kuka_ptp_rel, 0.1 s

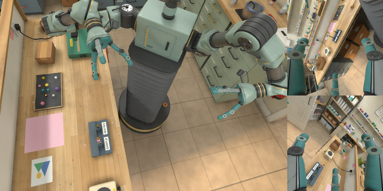R joints 91 47 -42 129 -125 79 -85, 471 -85 515, 64 71 -28, 76 -62 19, 142, tips 0 -82 147, 71 41 147, -71 41 147. L joints 148 12 111 117 7 132 28, 330 352 382, 38 -79 -49, -89 -18 -41, 142, tips 0 82 147, 71 -41 147, -71 -41 147. Torso joints 437. Base. Camera 801 125 1037, -47 -9 -88, -39 92 11

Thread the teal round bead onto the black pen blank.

R: PTP_REL {A1 -0.41, A2 0.34, A3 -0.13, A4 -0.27, A5 -0.03, A6 -0.04, A7 -0.08}
R: SET_thumb({thumb_x 0.0, thumb_y 3.5, thumb_z 0.0})
R: SET_index({index_x -3.0, index_y -2.0, index_z 0.0})
R: SET_middle({middle_x 3.0, middle_y -2.0, middle_z 0.0})
